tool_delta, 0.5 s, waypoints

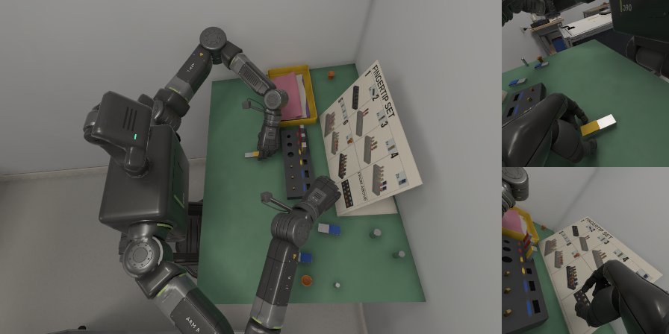R 117 715 268, 29 90 32, 60 -44 67, 9, tips 15 30 124, 15 64 125, 6 44 74, -10 40 66, -21 39 59. L -89 830 478, -36 93 -1, -2 0 100, 19, tips 15 -23 124, 15 -71 125, 7 -44 74, -10 -40 66, -22 -39 60. Base. Camera 846, -13 89 45, 99 14 0

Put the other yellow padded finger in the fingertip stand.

R500500500500500500501t500501500i500500500m500500500r500500499l500500500 L500501501500500500492t500495500i500507500m500500500l500500500 B500500500
